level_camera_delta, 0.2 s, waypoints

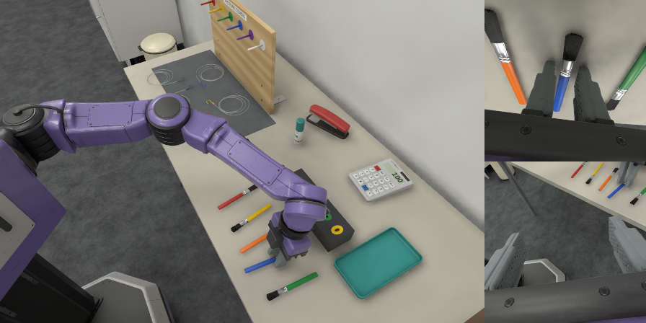R -222 494 45, 20 48 85, 97 5 -25, 94. L 48 736 317, -23 97 -10, 36 0 -93, 25. Camera 752, -4 77 64, 100 5 0

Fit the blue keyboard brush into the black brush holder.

R501500500 L500502500500499500497
